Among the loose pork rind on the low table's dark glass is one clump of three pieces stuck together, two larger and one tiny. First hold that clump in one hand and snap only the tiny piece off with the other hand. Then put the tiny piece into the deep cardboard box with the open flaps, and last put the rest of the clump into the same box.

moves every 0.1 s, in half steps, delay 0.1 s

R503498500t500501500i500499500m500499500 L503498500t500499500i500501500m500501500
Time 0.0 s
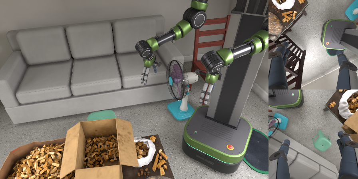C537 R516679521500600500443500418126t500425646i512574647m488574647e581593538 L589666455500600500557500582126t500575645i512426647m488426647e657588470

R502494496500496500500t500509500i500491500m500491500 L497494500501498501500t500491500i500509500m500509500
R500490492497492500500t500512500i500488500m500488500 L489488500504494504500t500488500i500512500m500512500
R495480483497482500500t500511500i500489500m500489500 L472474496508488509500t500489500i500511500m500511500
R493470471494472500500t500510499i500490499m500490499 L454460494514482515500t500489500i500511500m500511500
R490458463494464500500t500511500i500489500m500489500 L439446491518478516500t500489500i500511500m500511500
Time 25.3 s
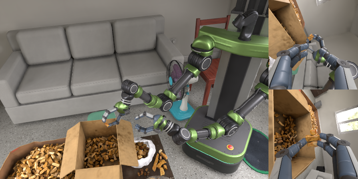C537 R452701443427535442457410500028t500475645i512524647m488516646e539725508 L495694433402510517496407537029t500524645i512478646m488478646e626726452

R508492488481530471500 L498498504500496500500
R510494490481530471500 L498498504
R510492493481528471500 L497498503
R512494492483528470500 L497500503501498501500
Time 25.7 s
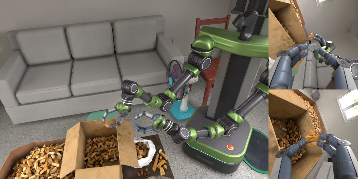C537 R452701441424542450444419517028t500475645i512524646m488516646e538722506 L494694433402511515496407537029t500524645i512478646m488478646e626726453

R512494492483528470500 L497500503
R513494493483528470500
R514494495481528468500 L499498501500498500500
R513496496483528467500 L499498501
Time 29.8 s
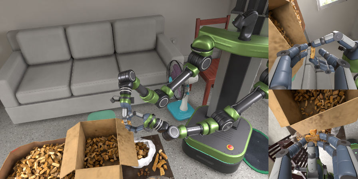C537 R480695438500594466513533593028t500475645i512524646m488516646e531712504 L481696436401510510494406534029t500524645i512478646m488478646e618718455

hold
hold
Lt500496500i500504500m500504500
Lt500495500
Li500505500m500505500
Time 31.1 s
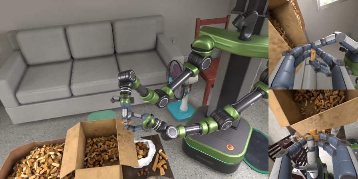C537 R480695438500594466513533593028t500475645i512524646m488516646e531712504 L480696436401510510494406534010t500514646i512487647m488488647e617716455

Lt500480490i500515494m500513494
Lt500474486i500520491m500518491
Lt500476487
Lt500477488
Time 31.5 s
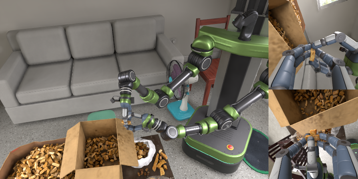C537 R480695438500594466513533593028t500475645i512524646m488516646e531712504 L480696436401510510494406534006t500512644i512488646m488489646e617715455

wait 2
Rt500502500i500498500m500499500
Rt500501500i500499500m500499500
Rt500499500i500501500m500502500
Rt500497500i500503500m500503500
Rt500496500i500504500m500504500
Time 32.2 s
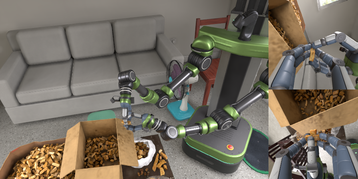C537 R480695438500594466513533593030t500474645i512525646m488516647e531712504 L480696436401510510494406534005t500511644i512488646m488489646e617715455

Rt500492500i500508500m500512500
Rt500494500i500505500m500514500
Rt500497500i500504500
Rt500499500
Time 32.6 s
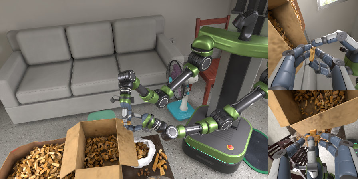C537 R480695438500594466513533593041t500468645i512530646m488523647e531712504 L480696436401510510494406534005t500511644i512488646m488489646e617716455

hold
R500498500500496500500
R496500501499490499500
R489500502497480497500
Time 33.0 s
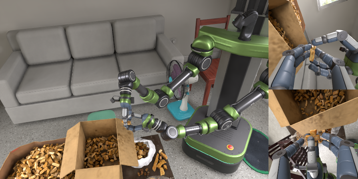C537 R480695438501594466512533593049t500467645i512532646m488532647e531712504 L480696436401510510494406534005t500511644i512488646m488489646e617716455

R481502504497472494500
R476502503496464493500 Lt500479489i500520490m500518491
R474502502497462491500
R474502502497460491500
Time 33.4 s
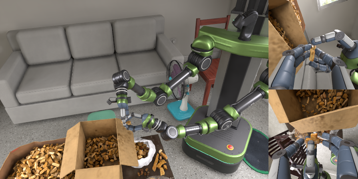C537 R478695438507594466502534594049t500467645i512532646m488532647e528707505 L480696436401510510494406534005t500511644i512488646m488489646e617716455

R474502502497460491500
R477502502496464493500t500508500i500492500m500492500
R482500501497470494500t500512500i500488500m500488500
R489500502497480497500t500512500i500488500m500488500
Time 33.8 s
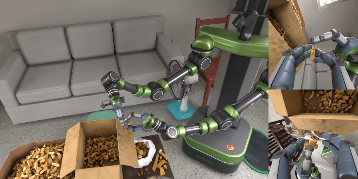C537 R473696439520593468481536591049t500467645i512532646m488532647e522696506 L480696436401510510494406534005t500511644i512488646m488489646e617716455

R496498501t500503500i500498500m500498500
R501498501500496500500t500506498i500495499m500495499
Rt500501500i500499500m500499500
R503496500t500505499i500496499m500496499
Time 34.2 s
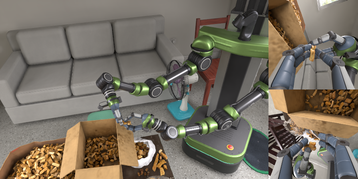C537 R471697439526592469472538588028t500477645i512522647m488522647e521691506 L480696436401510510494406534005t500511644i512488646m488489646e617716455

Rt500505499i500496499m500495499
Rt500500501i500499500m500499500
Rt500502500i500498500m500497500
R504498502t500497501i500501501m500501501
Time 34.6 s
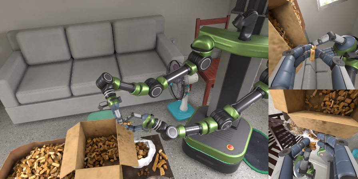C537 R471696439526592470471537588019t500482645i512518646m488518646e521691506 L480696436401510510494406534005t500511644i512488646m488489646e617716455

R508500500
R510500499t500504501i500497501m500496501
R510498499499500499500t500504500i500496500m500495500
Rt500505500i500495500m500495500
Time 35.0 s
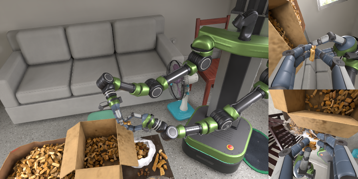C537 R472697439526592470471537588018t500482646i512517647m488517647e521692506 L480696436401510510494406534005t500511644i512488646m488489646e617716455

Rt500501500i500495500m500494500
R503498500i500495500m500499500
Ri500495500
Ri500495500m500500499
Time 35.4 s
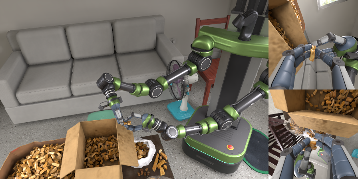C537 R472697439527591469472538588012t500484646i512512647m488515648e521692506 L480696436401510510494406534005t500511644i512488646m488489646e617716455

Ri500495500
Ri500495500
Rt500505498i500497498m500494498
Rt500514494i500492495m500488495
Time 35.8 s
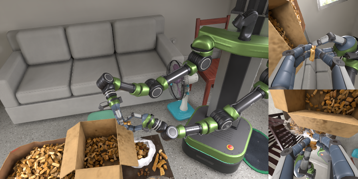C537 R472697439527591469472538588010t500484646i512506647m488515647e521692506 L480696436401510510494406534005t500511644i512488646m488489646e617716455

Rt500522489i500487492m500482492
Rt500522489i500487493m500480491
Rt500519490i500492496m500479491
Rt500516492m500476490
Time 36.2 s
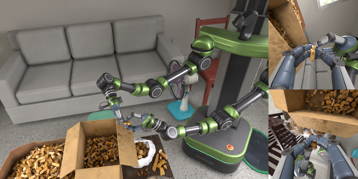C537 R472697439527591469472538588000t500490643i512497641m488517647e521692506 L480696436401510510494406534005t500511644i512488646m488489646e617716455

Rt500515493
Rm500475489
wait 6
Lt500480490m500519491
hold
Rt500514494m500474488
hold
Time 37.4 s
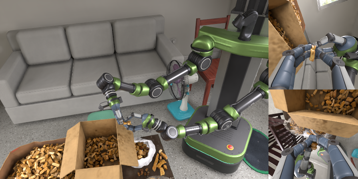C537 R472697439527591469472538588000t500490643i512497641m488517648e521692506 L480696436401510510494406534005t500511644i512488646m488489646e617716455

hold
R499496501
R494496503
R486498505503504503500
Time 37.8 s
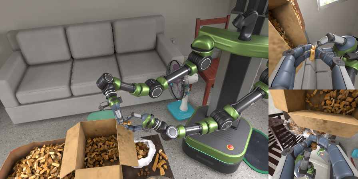C537 R472697439527591469472538588000t500490643i512497641m488516647e521692506 L480696436401510510494406534005t500511644i512488646m488489646e617716455

R478502509506510503500
R471508510511518503500
R467516512517524503500
R466522513521530505500
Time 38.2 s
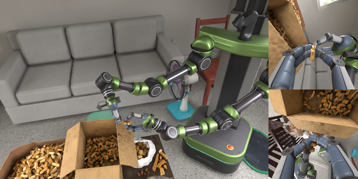C537 R468697440524592471476535590000t500490643i512497641m488516647e520690506 L480696436401510510494406534005t500511644i512488646m488489646e617716455

R467526514524534508500
R465526516527536508500
R465528516527538508500
R464528514527538508500
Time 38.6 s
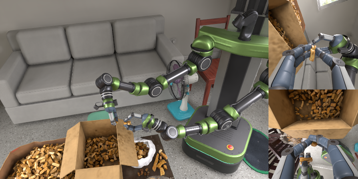C537 R462702442516597480493522597000t500490643i512497641m488516647e520690506 L480696436401510510494406534005t500511644i512488646m488489646e617716455

R467530514527538508500
R466530513527536508500t500514494m500474487
R467530514525536507500
R470540512522532506500
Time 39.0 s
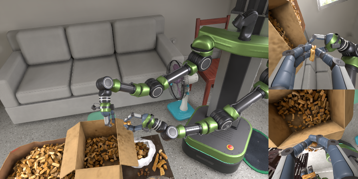C537 R456707445510599491512508599000t500490643i512497641m488516647e521689504 L480696436401510510494406534005t500511644i512488646m488489646e617716455

R474552510520528506500
R483576508514520506500
R488594505510512505500
R497612503
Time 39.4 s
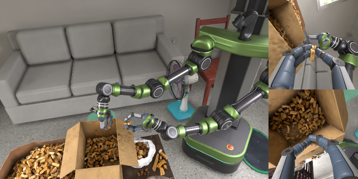C537 R450715447507600503531495595000t500489644i512496641m488516647e522690502 L480696436401510510494406534005t500511644i512488646m488489646e617716455

R500620500501502501500
R503622500
R503614500
R503598500
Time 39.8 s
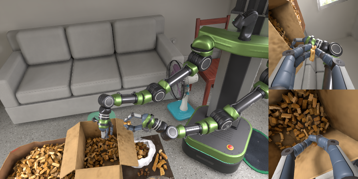C537 R449737447506600506534493594000t500489644i512496641m488516647e525699503 L480696436401510510494406534005t500511644i512488646m488489646e617716455

R503580500
R503556500
R501532501t500514494m500473486
R503514503
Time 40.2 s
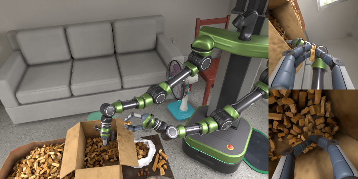C537 R449752447506600506534493594000t500489644i512496641m488516647e527703504 L480696436401510510494406534005t500511644i512488646m488489646e617716455

hold
hold
hold
hold
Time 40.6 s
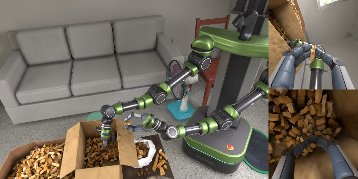C537 R449755447505600505534493594000t500489644i512496641m488515647e527704504 L480696436401510510494406534005t500511644i512488646m488489646e617716455

hold
hold
R503496500 Lt500480491i500521489m500519490
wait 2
R503500500
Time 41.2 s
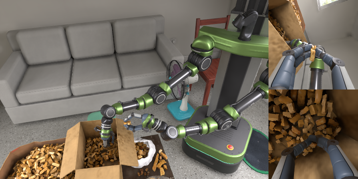C537 R449755447505600505534493594000t500489644i512496641m488515647e527704504 L480696436401510510494406534005t500512645i512489646m488490646e617716455

R503504500
R504508502
R504510502t500519490m500479492
R504512502
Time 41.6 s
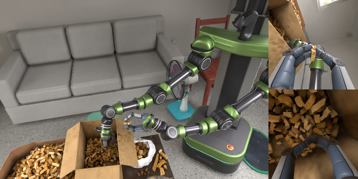C537 R449756447505600505534493594000t500489644i512496641m488515647e527704504 L480696436401510510494406534005t500512645i512489646m488490645e617716455

R503496500
hold
hold
hold
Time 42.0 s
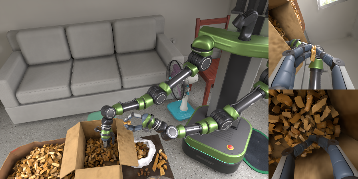C537 R449756447505600505534493594000t500491642i512497641m488517648e527704504 L480696436401510510494406534005t500512645i512489646m488490645e617716455

hold
hold
hold
hold
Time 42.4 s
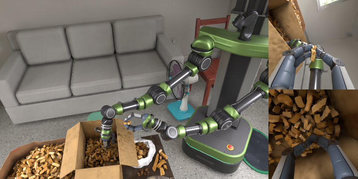C537 R449756447505600505534493594000t500491642i512497641m488518648e527704504 L480696436401510510494406534005t500512645i512489646m488490645e617716455

hold
hold
hold
hold
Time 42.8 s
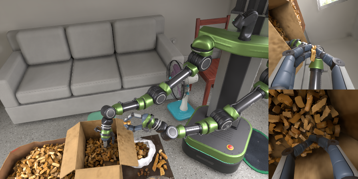C537 R449756447505600505534493594000t500491642i512497641m488518648e527704504 L480696436401510510494406534005t500512645i512489646m488490645e617716455

hold
hold
hold
hold
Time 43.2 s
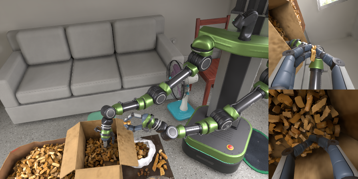C537 R449756447505600505534493594000t500491642i512497641m488518648e527704504 L480696436401510510494406534005t500512645i512489646m488490645e617716455

Lt500479490i500519490
hold
hold
hold
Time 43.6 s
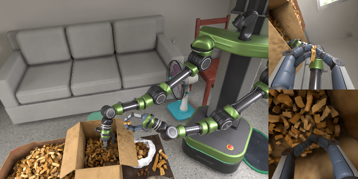C537 R449756447505600505534493594000t500491642i512497641m488518648e527704504 L480696436401510510494406534005t500512645i512489646m488490645e617716455

hold
hold
hold
hold
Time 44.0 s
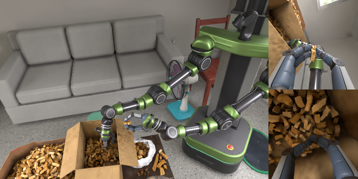C537 R449756447505600505534493594000t500491642i512497641m488518648e527704504 L480696436401510510494406534005t500512645i512489646m488490645e617716455

hold
hold
hold
hold
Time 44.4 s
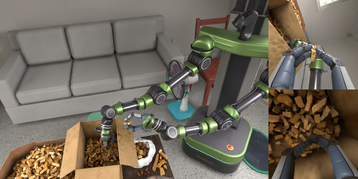C537 R449756447505600505534493594000t500491642i512497641m488518648e527704504 L480696436401510510494406534005t500512645i512489646m488490645e617716455

hold
hold
hold
hold
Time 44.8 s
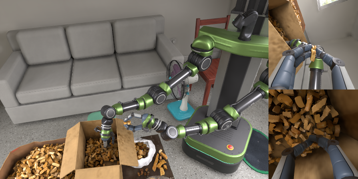C537 R449756447505600505534493594000t500491642i512497641m488518648e527704504 L480696436401510510494406534005t500512645i512489646m488490645e617716455

hold
hold
hold
hold
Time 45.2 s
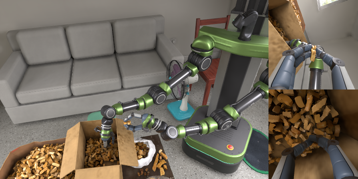C537 R449756447505600505534493594000t500491642i512497641m488518648e527704504 L480696436401510510494406534005t500512645i512489646m488490645e617716455

hold
hold
hold
hold
hold
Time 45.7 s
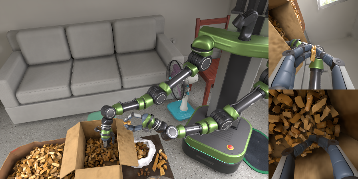C537 R449756447505600505534493594000t500491642i512497641m488518648e527704504 L480696436401510510494406534005t500512645i512489646m488490645e617716455

hold
hold
hold
hold
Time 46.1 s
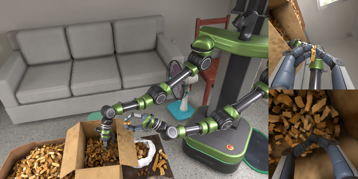C537 R449756447505600505534493594000t500491642i512497641m488518648e527704504 L480696436401510510494406534005t500512645i512489646m488490645e617716455

hold
hold
hold
hold
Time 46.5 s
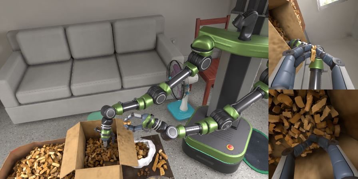C537 R449756447505600505534493594000t500491642i512497641m488518648e527704504 L480696436401510510494406534005t500512645i512489646m488490645e617716455

hold
hold
hold
hold
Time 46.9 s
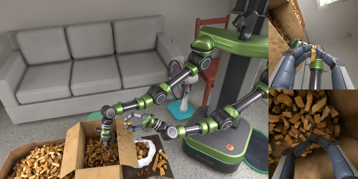C537 R449756447505600505534493594000t500491642i512497641m488518648e527704504 L480696436401510510494406534005t500512645i512489646m488490645e617716455

hold
hold
hold
hold
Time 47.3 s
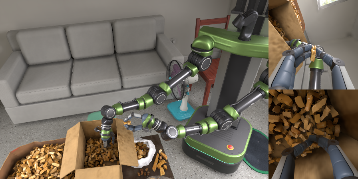C537 R449756447505600505534493594000t500491642i512497641m488518648e527704504 L480696436401510510494406534005t500512645i512489646m488490645e617716455

hold
hold
hold
hold
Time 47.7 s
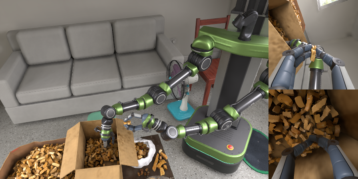C537 R449756447505600505534493594000t500491642i512497641m488518648e527704504 L480696436401510510494406534005t500512645i512489646m488490645e617716455

hold
hold
R503498503
R503504503
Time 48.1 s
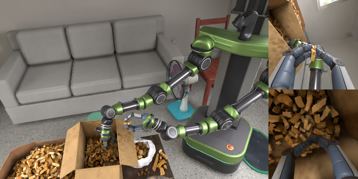C537 R449756447505600505534493594000t500491642i512497641m488518648e527704504 L480696436401510510494406534005t500512645i512489646m488490645e617716455

R503508503
R503510500
R503512500
R503514500
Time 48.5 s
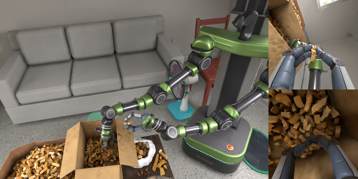C537 R449758448505600505534493594000t500491642i512497641m488518648e527704504 L480696436401510510494406534005t500512645i512489646m488490645e617716455

R503514500
R503514500t500512494i500495498
R503512500t500511494i500493497
R504512502t500493505i500506505m500504504
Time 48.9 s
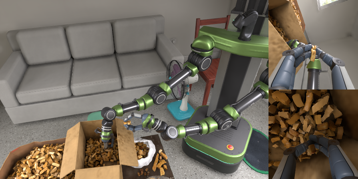C537 R449760447505600505534493594000t500497640i512498641m488502642e527704504 L480696436401510510494406534005t500512645i512489646m488490645e617716455

Rt500494505i500505505m500503504
Rt500496505i500504505
R503502500t500500503i500502504m500499502
Rt500502501i500502503m500497501
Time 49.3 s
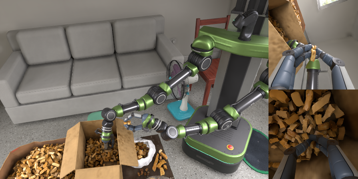C537 R449761447505600505534493594000t500493644i512498644m488504646e527705504 L480696436401510510494406534005t500512645i512489646m488490645e617716455

Rt500504500m500496500
Rt500503499i500501501m500497499
Rt500511494i500494497m500490495
R503498500t500519489i500487493m500484491
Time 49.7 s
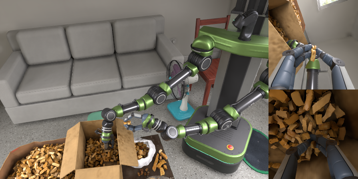C537 R449762447505600505534493594000t500495646i512498646m488503647e527704504 L480696436401510510494406534005t500512645i512489646m488490645e617716455

Rt500522486i500484491m500481489
R503496500m500483491
Rt500520488i500486492
hold
